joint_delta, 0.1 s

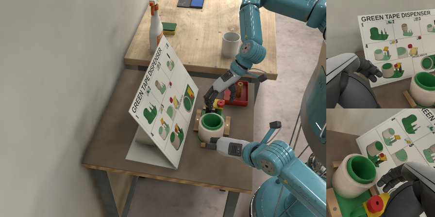R joints 105 38 -110 125 48 -64 82, 458 -94 104, 0 0 -100, 95 31 0, 72, tips 15 4 125, 24 91 126, 6 90 126. L joints 60 64 -52 119 81 -50 50, 474 163 178, -12 -60 -79, -98 20 0, 84, tips 15 3 124, 21 -96 125, 4 -96 125. Torso joints 312. Base. Camera 653 776 989, 2 -69 -72, -100 0 -3

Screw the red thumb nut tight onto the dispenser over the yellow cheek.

R500500500500500500500512t500494500i500505500m501507500 L500500500500500500500501t500501500i500500500m500500500 B500500500
